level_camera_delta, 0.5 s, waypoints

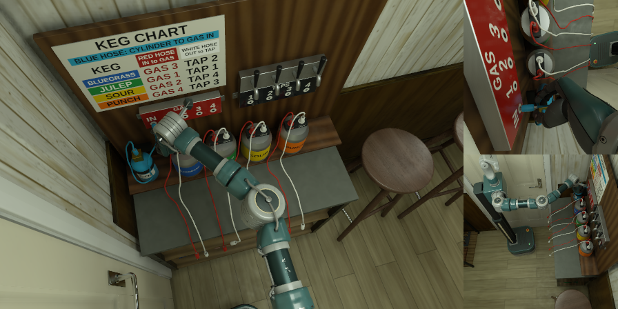R -251 933 509, -73 50 46, 47 86 -20, 15, tips 15 31 124, 23 61 126, 6 61 125, -10 40 66, -21 39 60. Base. Camera 2057, 0 91 42, 100 0 0

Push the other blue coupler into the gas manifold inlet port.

R501501499500500500485t500507500i500489499m500490499r500500500l500500500 B500500500
